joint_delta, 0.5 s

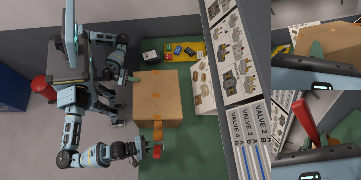R joints 118 107 -91 111 75 -24 59, 456 -596 1274, 99 -4 -14, -12 -72 -68, 24. L joints 86 -2 -93 119 -11 -100 65, 395 -144 1157, 93 -36 -9, -37 -86 -35, 0. Torso joints 502. Base. Camera 440 -678 2171, -6 41 -91, 98 -15 -13

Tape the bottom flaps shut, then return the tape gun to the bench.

R508449584550388362523476 L499500498499504501499500 B500500500
